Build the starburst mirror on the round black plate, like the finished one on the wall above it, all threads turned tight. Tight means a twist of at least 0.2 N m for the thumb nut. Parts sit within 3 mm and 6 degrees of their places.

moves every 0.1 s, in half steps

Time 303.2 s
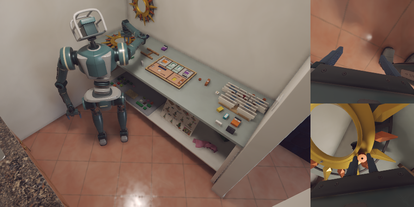C548 R429782717500600500600500505026e472733656 L294926564500600500598500522110e298796563

R500500500497604500500
R502500501499616502500
R503500500500620500500
R503500500500620500500
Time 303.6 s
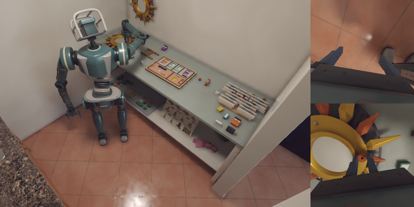C548 R429782717500600500574500433026e472734656 L294926564500600500598500521110e298796563

R503500500500620500500
R503500500500618500500
R503500500499618502500
R503500500499618502500
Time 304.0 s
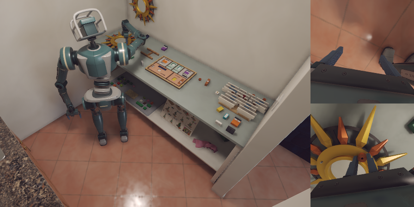C548 R429782717500600500499500400026e471735656 L294926564500600500598500521110e298796563

R503500500499620502500
R503500500500620500500
R503500500497618500500
R503500500497618500500
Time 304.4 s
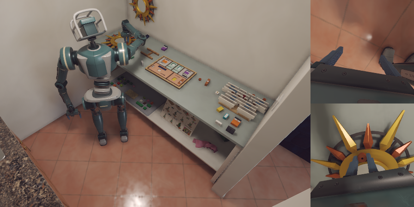C548 R429782717500600500424500435026e471736656 L294926564500600500598500521110e298796563

R503500500499620502500
R503500500499620502500
R503500500499618502500
R503500500499618502500
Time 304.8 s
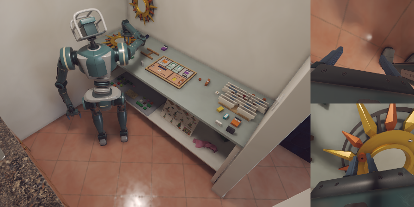C548 R429782717500600500401500514026e471737656 L294926564500600500598500521110e298796563

R503500500499618502500
R501500498499620502500
R501500498499620502500
R501500498499618502500
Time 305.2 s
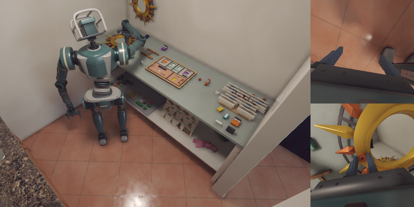C548 R429782717500600500445500584026e470738655 L294926564500600500598500521110e298796563

R501500498500618500500
R501500498500618500500
R501500498499614502500
R501500498499596502500e496514499
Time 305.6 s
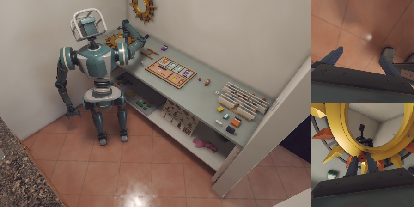C548 R429782717500600500525500597026e470740655 L294926564500600500598500521110e298796563

R501500498499570502510
R501500498498538499508
R500500500500514500500
hold
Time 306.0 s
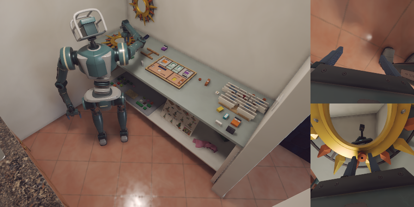C548 R429782717500600500555499583034e470742655 L294926564500600500598500521110e298796563

R500500500499496502500
R500500500500476500500
R500500500500452500500
R500500500500420500500
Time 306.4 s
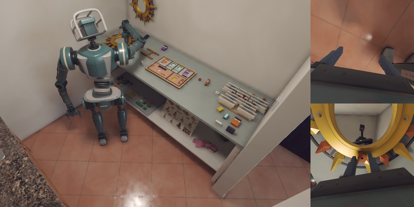C548 R429782717500600500540500592034e470741655 L294926564500600500598500521110e298796563

R500500500501398498500
R500498500501386498500
R500498500501384498500
R500500500500382500500
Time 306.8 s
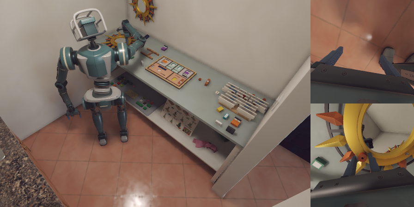C548 R429782717500600500464500593034e470739655 L294926564500600500598500521110e298796563

R500500500501382498500
R500500500501384498500
R500500500501384498500
R502500501500382500500
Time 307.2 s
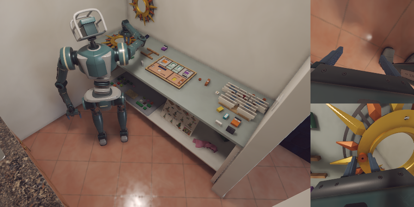C548 R429782717500600500407500536034e471738655 L294926564500600500598500521110e298796563

R500500500500382500500
R500500500500384500500
R500500500501384498500
R500500500501384498500
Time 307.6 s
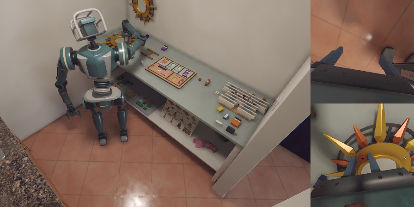C548 R429782717500600500411500454034e471736655 L294926564500600500598500521110e298796563

R500500500500382500500
R500500500500382500500
R500500500500384500500
R500500500500384500500
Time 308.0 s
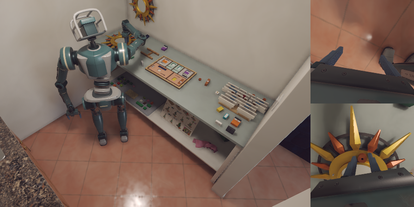C548 R429782717500600500475500403034e471735656 L294926564500600500598500521110e298796563

R500498500500382500500
R500500500503382500500
R500500500503384500500
R500500500500384500500
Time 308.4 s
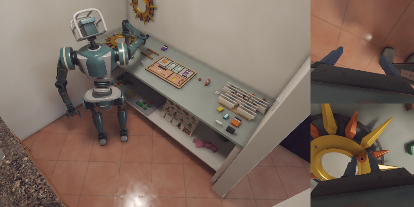C548 R429782717500600500556500417034e472734655 L294926564500600500598500521110e298796563

R500500500498382499500
R500500500501382498500
R500500500501388498500
R500500500500408500500
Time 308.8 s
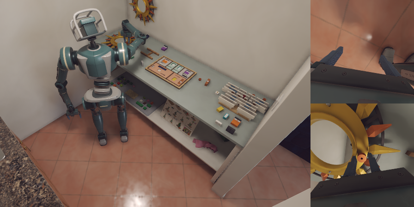C548 R429782717500600500599500485034e472733656 L294926564500600500598500521110e298796563

R500500500500432500481
R500500500500462500500
hold
hold
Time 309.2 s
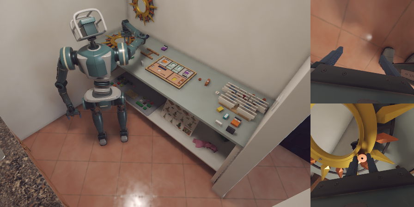C548 R429782717500600500598500518026e472733656 L294926564500600500598500522110e298796563

hold
hold
R503500500500524500500
R503500500500550500500
R503500500500582500500
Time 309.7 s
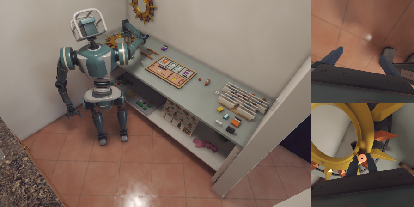C548 R429782717500600500600500502025e472733656 L294926564500600500598500521110e298796563

R503500500500604500500
R503500500499616502500
R503500500499620502500
R503500500499620502500
